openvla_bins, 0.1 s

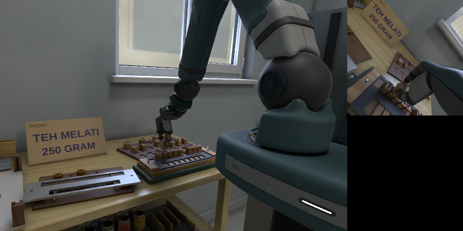R -33 96 833, 1 97 25, -56 -20 80, 8, tips 15 31 124, 15 63 125, 7 44 63. Base. Camera 365, 5 -98 -20

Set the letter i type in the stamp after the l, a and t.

128 128 128 128 128 128 0 128 128 128 128 128 128 128 128 128 141 128 128
